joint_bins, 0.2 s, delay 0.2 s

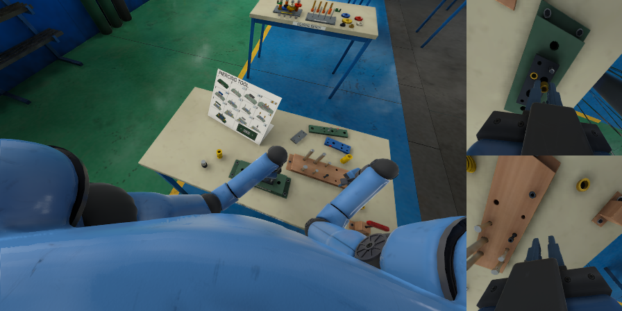R joints 40 10 102 0 -112 20, 393 -479 101, 0 0 -100, -87 -49 0, 18. L joints -46 16 91 0 -107 -41, 396 -110 87, 0 0 -100, -100 -5 0, 17. Torso joints 784. Base. Camera 94 10 831, 46 8 -88, 16 -99 0

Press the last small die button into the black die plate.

128 128 128 128 128 128 50 128 127 122 128 135 128 24 128 128 128 128
